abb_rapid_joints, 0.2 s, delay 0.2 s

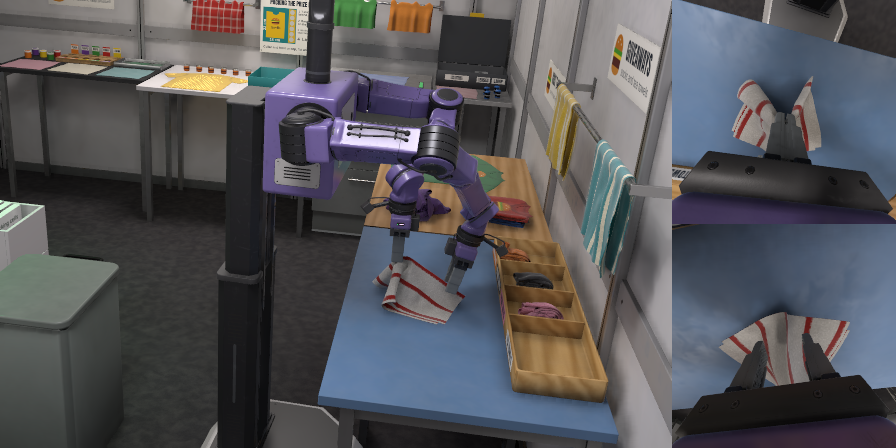R joints 97 9 49 86 -47 -66 -105, 433 -38 860, -21 -1 -98, 8 -100 0, 50. L joints 89 8 69 115 -76 -85 137, 289 -49 920, 0 0 -100, -7 100 0, 2. Torso joints 841. Base. Camera 391 -1830 1709, -14 92 -37, 98 17 6
T_ROB_R: MoveAbsJ [96.7,9.5,48.6,86.2,-46.6,-66.2,-104.5], vmax, fine, tool0;
T_ROB_R: g_MoveTo 49.9;
T_ROB_L: MoveAbsJ [89.2,7.8,68.8,114.5,-75.6,-84.6,137.2], vmax, fine, tool0;
T_ROB_L: g_MoveTo 2.3;
Set_torso [841.3];
Set_base [0.0,0.0,0.0];

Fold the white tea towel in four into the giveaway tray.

T_ROB_R: MoveAbsJ [96.4,9.9,49.3,85.6,-43.5,-68.7,-105.4], vmax, fine, tool0;
T_ROB_L: MoveAbsJ [89.8,8.1,69.8,115.1,-74.3,-85.6,137.5], vmax, fine, tool0;
T_ROB_L: g_MoveTo 3.1;
Set_torso [840.2];
